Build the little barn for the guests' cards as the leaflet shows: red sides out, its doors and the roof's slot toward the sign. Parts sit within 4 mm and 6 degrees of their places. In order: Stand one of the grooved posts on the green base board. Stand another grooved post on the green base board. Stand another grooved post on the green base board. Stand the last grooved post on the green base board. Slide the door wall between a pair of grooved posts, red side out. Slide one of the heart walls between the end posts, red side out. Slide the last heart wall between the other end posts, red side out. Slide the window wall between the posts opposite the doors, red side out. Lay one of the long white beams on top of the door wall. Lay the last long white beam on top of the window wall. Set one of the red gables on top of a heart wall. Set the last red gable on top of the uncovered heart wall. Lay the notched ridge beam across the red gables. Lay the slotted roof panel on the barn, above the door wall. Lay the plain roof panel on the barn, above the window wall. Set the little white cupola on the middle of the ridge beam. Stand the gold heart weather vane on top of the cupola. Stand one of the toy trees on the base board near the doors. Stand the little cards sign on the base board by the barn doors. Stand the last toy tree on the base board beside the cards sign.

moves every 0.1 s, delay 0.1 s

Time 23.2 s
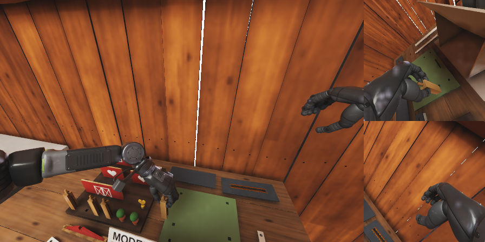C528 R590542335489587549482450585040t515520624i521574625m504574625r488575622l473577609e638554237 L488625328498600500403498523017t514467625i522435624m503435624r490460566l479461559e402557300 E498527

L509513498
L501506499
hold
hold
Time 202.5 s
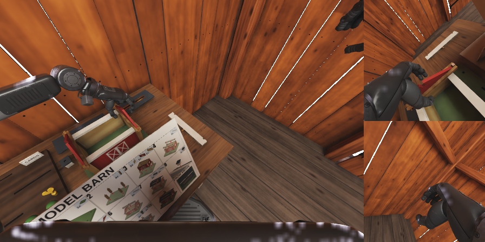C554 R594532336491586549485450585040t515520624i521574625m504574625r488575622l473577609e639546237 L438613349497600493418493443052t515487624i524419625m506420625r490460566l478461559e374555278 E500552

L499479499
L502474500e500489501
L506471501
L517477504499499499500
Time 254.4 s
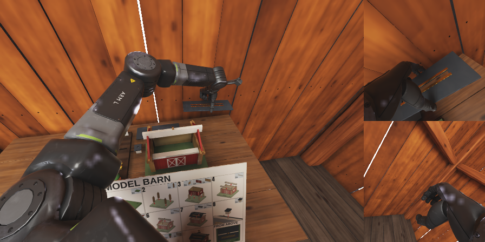C543 R636535262521587546537450578040t515520624i521574625m504574625r488575622l473577609e616549156 L536609405499600495497495400089t515503625i525399626m501399626r490460566l478461560e467539346 E535542

L483487478493530501500e459491501
L483487478493530501500e463492499
L484487478493530502500
L484488477494531503500
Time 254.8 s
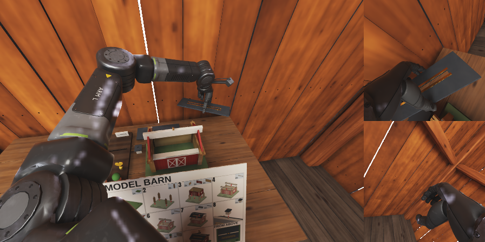C543 R636535262521587546536450578040t515520624i521574625m504574625r488575622l473577609e616549155 L530605397494599487458486410089t515503625i525399625m501399626r490460566l478461560e453537346 E535542

L485487477495531504500
L484487477495531504500
L484487477495531505500
L484487477495531505500
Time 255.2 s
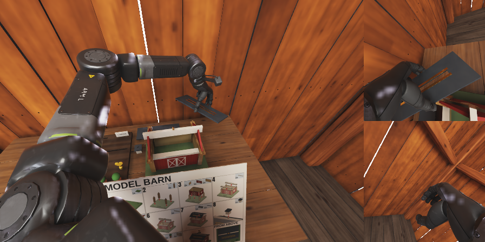C543 R636535262521587546536450578040t515520624i521574625m504574625r488575622l473577609e616549155 L524600388484598486429479433089t515503625i525399625m501399626r490460566l478461560e445538346 E535542

L485488476496531506500e489497497
L484488476497531506500e490496497
L484488476498530506500e493496498
L484488476498530507500e492497497
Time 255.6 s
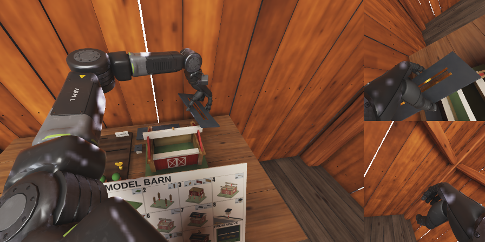C543 R636535262521586546536450578040t515520624i521574625m504574625r488575622l473577609e616549155 L517595378470595492409469474089t515503625i525399625m501399626r490460566l478461560e439537344 E535542

L484489476499530507500e495496498
L484490475499531507500
L484492475500531507500
L484494475501530507500
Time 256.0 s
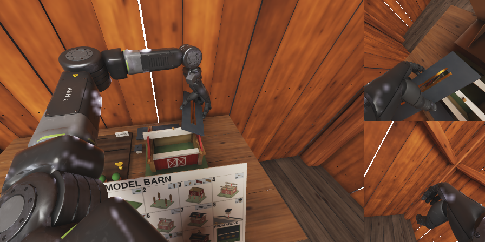C543 R636535262521586546536450578040t515520624i521574625m504574625r488575622l473577609e616549155 L511592369460592506409460514089t515503625i525399625m501399626r490460566l478461560e437536344 E535542

L484497475501530506500
L483498475502530506500
L482500475503530506500e490496496
L482500475503530506500
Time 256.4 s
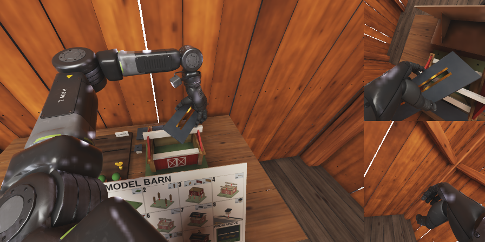C543 R636535262521587546536450578040t515520624i521574625m504574625r488575622l473577609e616549155 L505591361459588524423453543089t515503625i525398625m501399626r490460566l478461560e434536343 E535542

L482502475504530505500
L482503475504530505500
L482507475505530504500
L482512476505530504500
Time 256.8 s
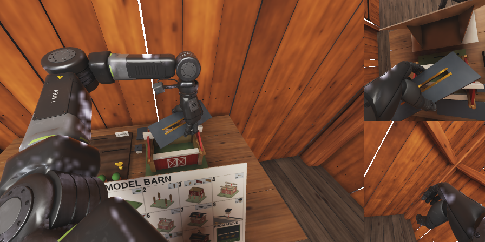C543 R636535262521586546536450578040t515520624i521574625m504574625r488575622l473577609e616549156 L498592351468583545451445567089t515503625i525398625m501399626r490460566l478461560e429536341 E535542

L482518477505528503500e485507495
L483522479505526502500e485506494
L487525485503519501500
L492525490502512501500
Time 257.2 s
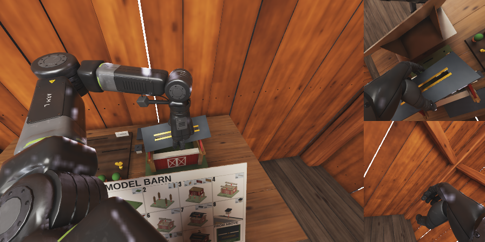C543 R636535262521587546537450578040t515520624i521574625m504574625r488575622l473577609e617549156 L492600343486578561483437576089t515503625i525398625m501399626r490460566l478461560e422539339 E535542

L496521496
L499515499500502500500
L500508501
hold
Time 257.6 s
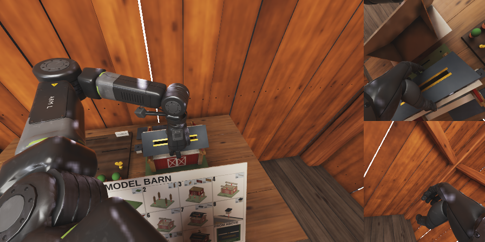C543 R636535262521586546536450578040t515520624i521574625m504574625r488575622l473577609e617549156 L491606341489577562487437576089t515503625i525398625m501399626r490460566l478461560e422541339 E535542

hold
L500499500
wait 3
L501500501
hold
hold
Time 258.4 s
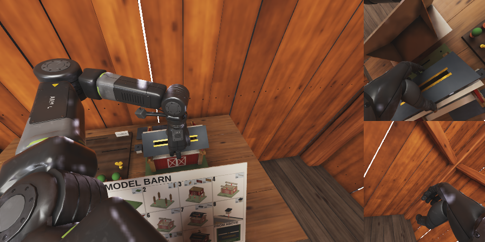C543 R636535262521586546536450578040t515520624i521574625m504574625r488575622l473577609e617549156 L491607342489578562487437576089t515503625i525398625m501399626r490460566l478461560e422542339 E535542

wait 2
L499500501
L498501501500499501500
L498502501
L498502502499499501500
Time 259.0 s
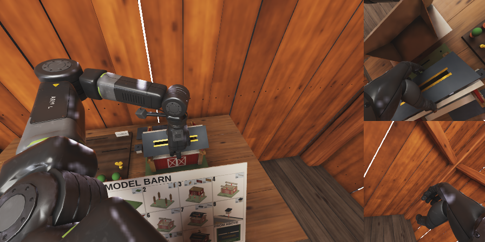C543 R636535262521586546536450578040t515520624i521574625m504574625r488575622l473577609e617549156 L491607342488577562487437576089t515503625i525398625m501399626r490460566l478461560e422542339 E535542

L498503502
L499503501
L500504500
L500504500
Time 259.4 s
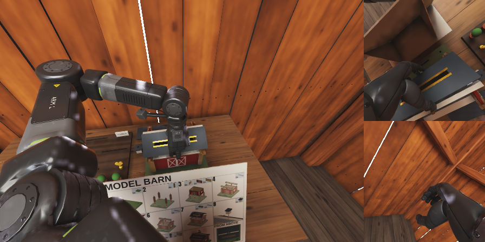C543 R636535262521586546536450578040t515520624i521574625m504574625r488575622l473577609e617549156 L491609342487578561487437577089t515503625i525398625m501399626r490460566l478461560e422542339 E535542

L500505500
L500505500
L500505500
L500505501
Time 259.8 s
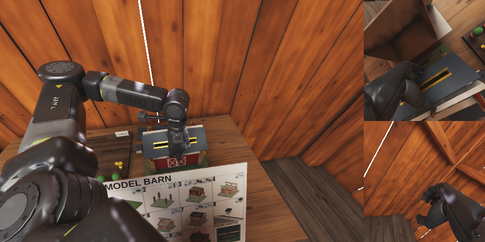C543 R636535262521586546536450578040t515520624i521574625m504574625r488575622l473577609e617549156 L491611342487578561487437577089t515503625i525398625m501399626r490460566l478461560e423543340 E535542

hold
hold
L499500500
hold
hold
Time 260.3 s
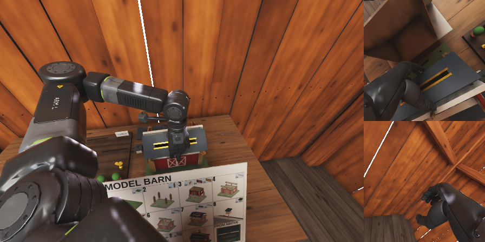C543 R636535262521586546536450578040t515520624i521574625m504574625r488575622l473577609e617549156 L491612342487578561487437577089t514503625i525399626m501399626r490460566l478461560e423544340 E535542

hold
Rt500496501i500505502m500502501r500499499
Rt500487502i501513503m500510502r500486494l501494499
Rt500477501i502524501m501521502r501470476l504476491
Rt500474498i502523498m502527499r502468457l507462470
Rt500480497i502518497m502522498r500480454l505469456
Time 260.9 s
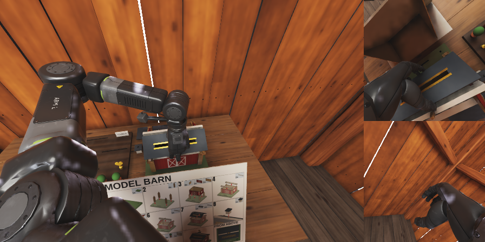C543 R636535262521586546536450578073t515503626i522592628m504589628r490552607l475562605e617549156 L491612342487578561487437577089t514503625i525399626m501399626r490460566l478461560e423544340 E535542

Ri501510497r501493471l502485463
Rr501499490
Rr501500498l501500495
R500500500r500500498l501500498 Lt500483502i500507502m500508501
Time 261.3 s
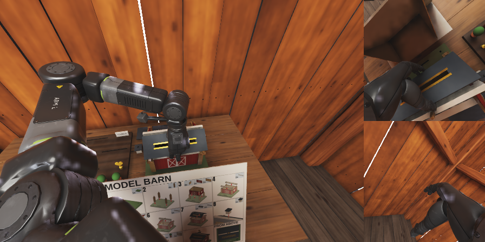C543 R636535262521586546536450578096t515488623i524606624m506606625r490539570l478538563e617549156 L491612342487578561487437577089t514503625i525399626m501399626r490460566l478461560e423544340 E535542

R503505497499503501500l501500498 Lt500494501i500502501m500503500
R506512494498506501500r500500498 Lt500501500i500499500m500499500
R512523488496510503500r500500498 Lt500501500
R518532483495514504500l500501499 Lt500501500i500499499m500498500
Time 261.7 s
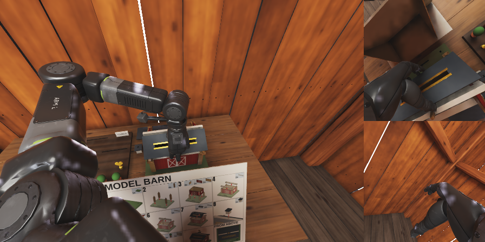C543 R637537261522587544540451578096t515488623i524606624m506606625r490539568l479538561e615549154 L490612342487578561487438577091t514505625i525398625m501399626r490460566l478461560e423544340 E535542

R522540478494518505500r500501499 Lt500501500i500498499m500497500
R524543476494519506500r500501499 L500499500t500503499i500497499
R525544476494520506500l500500499 L501497499i500495498
R525544477494520507500 L501493496
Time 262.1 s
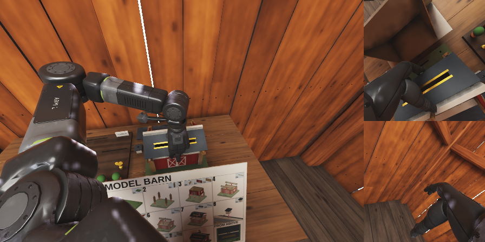C543 R646552252524592532559460570096t515488623i524606624m506606625r490540567l479539560e609546147 L491612342487578561487437577094t514506625i525398626m501396626r490460566l478461560e423544340 E535542

R524542478495518507500 L502486493t501503499i500497499m501499500
R522538480496517506500 L502479491500499500500t501503499i500497499m503499500
R517529484497513505500 L502471494498495500500t501503500m504499500
R511519490498509503500 L501466499495490499500t500502500i499499500m504499500
